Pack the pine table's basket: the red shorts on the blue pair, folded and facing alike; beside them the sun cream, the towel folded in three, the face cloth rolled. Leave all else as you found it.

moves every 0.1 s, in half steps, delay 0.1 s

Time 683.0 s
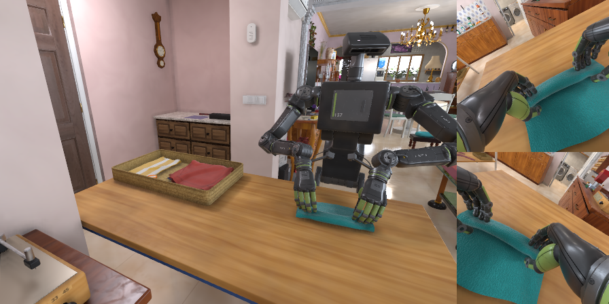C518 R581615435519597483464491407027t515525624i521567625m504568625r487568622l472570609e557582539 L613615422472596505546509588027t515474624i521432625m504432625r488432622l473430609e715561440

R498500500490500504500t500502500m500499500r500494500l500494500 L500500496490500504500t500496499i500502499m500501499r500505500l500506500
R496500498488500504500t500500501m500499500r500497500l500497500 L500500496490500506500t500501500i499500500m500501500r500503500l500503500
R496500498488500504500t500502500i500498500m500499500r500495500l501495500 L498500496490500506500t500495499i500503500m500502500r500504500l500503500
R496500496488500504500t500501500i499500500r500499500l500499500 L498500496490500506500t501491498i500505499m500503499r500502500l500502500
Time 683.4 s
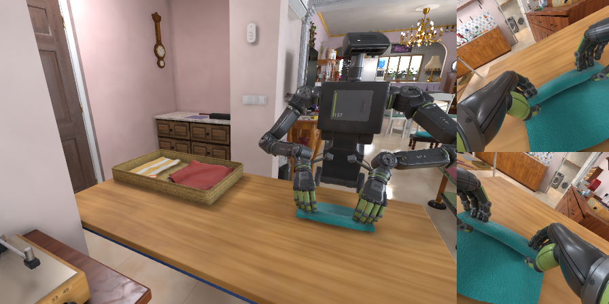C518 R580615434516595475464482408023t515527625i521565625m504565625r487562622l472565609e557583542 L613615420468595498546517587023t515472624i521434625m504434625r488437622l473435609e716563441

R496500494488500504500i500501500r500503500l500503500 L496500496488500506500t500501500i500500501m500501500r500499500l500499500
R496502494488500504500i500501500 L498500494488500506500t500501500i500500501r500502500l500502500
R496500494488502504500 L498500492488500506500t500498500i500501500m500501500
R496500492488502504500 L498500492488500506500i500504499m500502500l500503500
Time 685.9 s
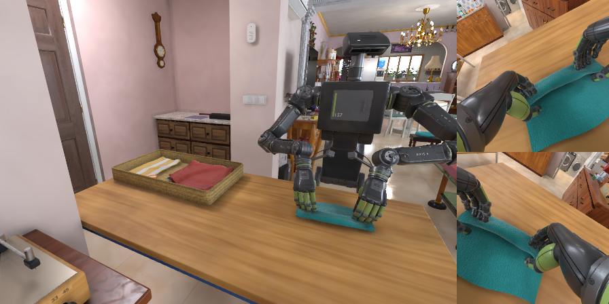C518 R581615437523597492463501407028t515526624i521568626m504568625r487569622l472571609e555579537 L615614424476596514546498589028t515475624i521432625m504431625r488431622l472429609e714560439

R508496518506500498500 L510496518506500498500
R510498518 L510498520
R510498520 L510498520e506494498
R510498520502500500500 L510498520e506494498
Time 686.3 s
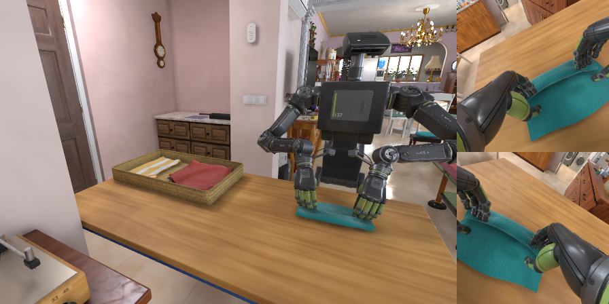C518 R584615441524597496463505407028t515526624i521568626m504568625r487569622l472571609e555580538 L617614428478596517545494589028t515475624i521432625m504431625r488431622l472429609e716559439

R510498520 L508496518502502500500e506498500
R510498520502500498500 L510498520
R506498514 L508498514502500498500
R502498506
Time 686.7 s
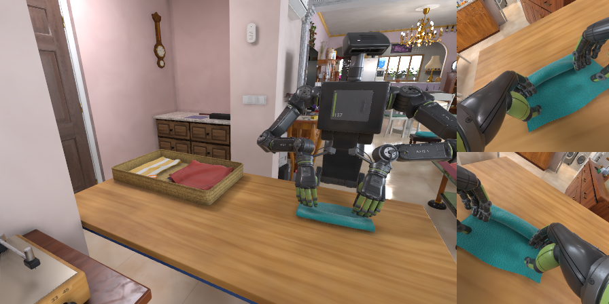C518 R586615446525597497463506407028t515526624i521568626m504568625r487569622l472571609e555580541 L619614432478596519546493588028t515475624i521432625m504431625r488431622l472429609e718559439

L500498502500500500500
hold
L500498502
hold
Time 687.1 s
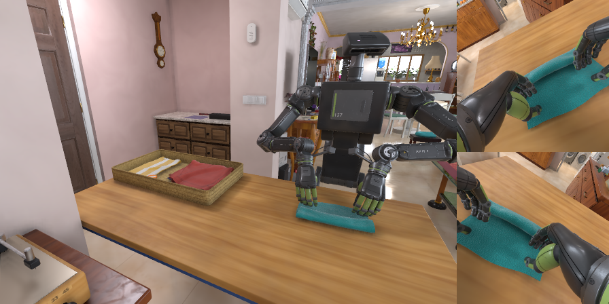C518 R586615446525597497463507407028t515526624i521568626m504568625r487569622l472571609e554580541 L619614432479596519546493589028t515475624i521432625m504431625r488431622l472429609e718559439

R502494502498498502500 L500494502498500500500
R502482500494496504500 L500482500492504502500
R500470500490494506500 L500470500488508504500
R498464500488494506500 L500464500486510504500
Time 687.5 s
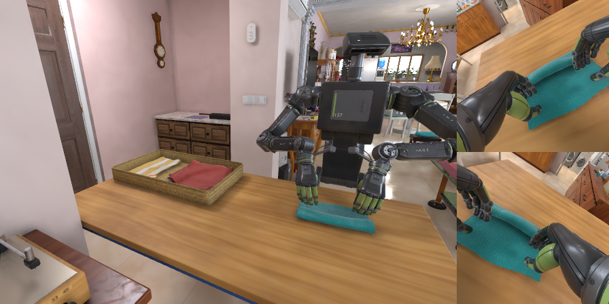C518 R586612446523597495465503406028t515526624i521568626m504568625r487569622l472571609e554580541 L619612432478596516548496588028t515475624i521432625m504431625r488431622l472429609e718559439

R498466498488494506500 L498466498486510504500
R496476496486492508500 L498476494484510506500
R494486494484492508500 L498488490482512506500
R492494494484492510500 L498494492482512506500
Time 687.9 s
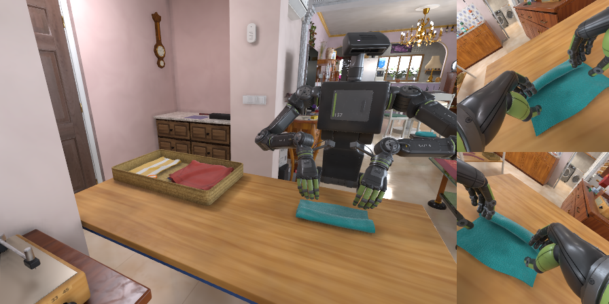C518 R585607445518597486470492405028t515526624i521568626m504568625r487569622l472571609e552579543 L618606430475597506554508584028t515475624i521432625m504431625r488431622l472429609e720557438

R492494494482492510500 L498494492482512506500
R492494494482490508500 L500494490482512506500
R492492494484490508500 L500494488482512506500
R492494494484492508500 L498494490482512506500
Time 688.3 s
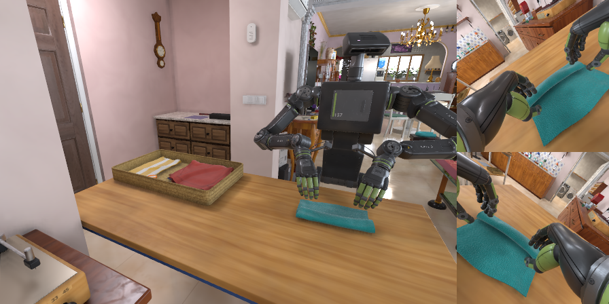C518 R583606442513596475478478405028t515526624i521568626m504568625r487569622l472571609e551579547 L618605428471596496561522576028t515475624i521432625m504431625r488431622l472429609e723557439

R492494494482492508500 L498494490482512506500
R490494494482492510500 L498494490482512508500
R490494494484492510500 L498492488480512508500e512498504
R492494494484492508500 L498492488480512506500
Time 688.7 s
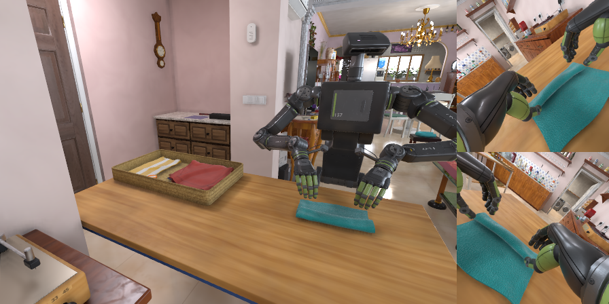C518 R580604440508593464486465407028t515526624i521568626m504568625r487569622l472571609e551579550 L617604425465593486566535566028t515475624i521432625m504431625r488431622l472429609e726558440

R494494494484492508500 L500494490484510506500
R496496496 L502498496490506504500
hold
hold
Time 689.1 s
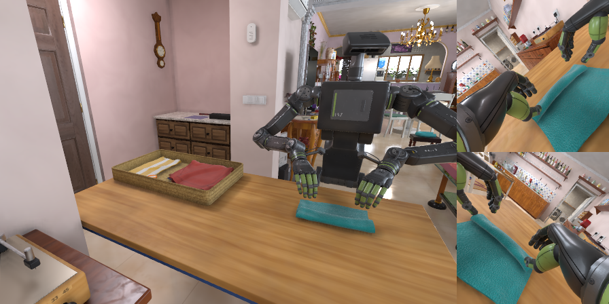C518 R579604439505590457491457410028t515526624i521568626m504568625r487569622l472571609e550579553 L616603423461590479569543558028t515475624i521432625m504431625r488431622l472429609e728558441

R500498502
Rt506502500i500506501m500501500
Rt530515497i501522500m500512503r500507501l500501500
Rt548535484i503551491m500547501r499524502l497510500
Rt545553468i505561478m500564491r497551494l492530494
Rt518560456i504548475m501562479r496562480l490540485
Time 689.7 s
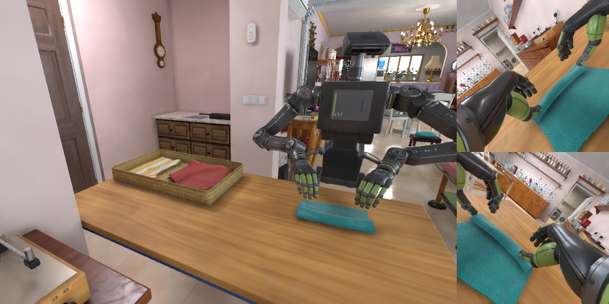C518 R579604439505590457491457410035t544539622i522592626m504585629r487578623l471573609e550579553 L616603423461590479569544558028t515475624i521432625m504431625r488431622l472429609e728558441

Rt494547463i503526480m501538479r497544480l492536481
Rt486526480i501510490r498521486l497520486
Rt492509493i501505494m500509491r499509491l499508493
Rt496502499i500502498m500503497r500503497l500504496
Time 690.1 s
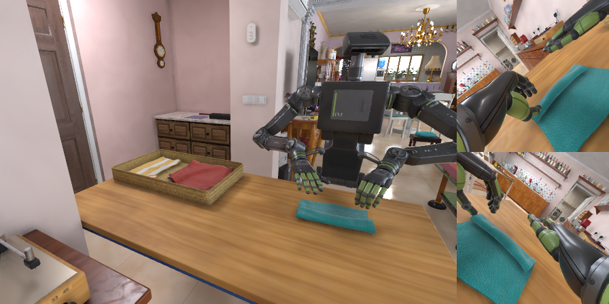C518 R579604439505590457491457410029t561600576i526641600m505648608r483638605l461617592e550579553 L616603423461590479569543558028t515475624i521432625m504431625r488431622l472429609e728558441

Rt501498502i500501498m500504496r500504496l499503496
Rt501498501r500503496l499503496
Rt502499498i500501499l499502497
Rt502500496i500501499m500501499l500501499
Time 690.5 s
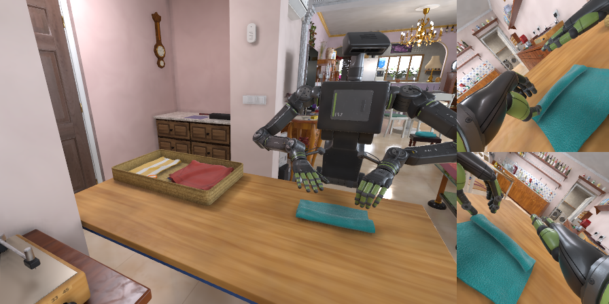C518 R579604439505590457491457410032t559601577i527643597m505653602r483643599l461621587e550579553 L616603423461590479569543558028t515475624i521432625m504431625r488431622l472429609e728558441

Rt503499497m500501499r500501500
Rt505498498i500500499m500501498r500499501
Rt507497499i500499500m500502497r500500501
Rt508496499i500500501l499501499
